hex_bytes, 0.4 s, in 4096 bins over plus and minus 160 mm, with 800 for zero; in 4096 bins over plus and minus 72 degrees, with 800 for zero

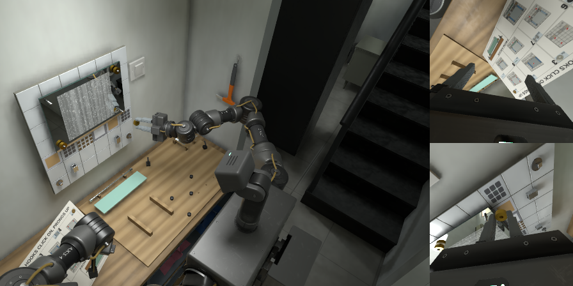R -212 904 997, -95 13 29, 3 94 -33, 24. L -296 1048 509, -28 91 32, -96 -28 -4, 110. Base. Camera 1315, 8 70 71, 99 -12 0

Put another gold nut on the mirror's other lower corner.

65D67E7F48E97E9747DB6800800800800800800000800800800
